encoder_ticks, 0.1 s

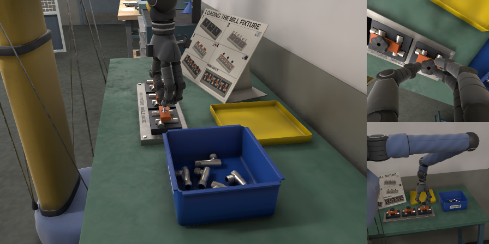R joints 89 75 -124 127 -61 -21 -163, 450 -456 111, 0 1 -100, 49 -87 -1, 29, tips 0 -26 176, 15 25 177, -15 26 178. Torso joints 939. Base. Camera 485 -1256 456, 2 88 -47, 100 -2 0
3063,2907,638,3498,1354,1815,193,29,0,-26,176,15,25,177,-15,26,178,939,0,0,2048

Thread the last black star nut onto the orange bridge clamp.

3063,2912,637,3498,1351,1811,178,14,0,-10,170,15,12,174,-15,11,173,939,0,0,2048
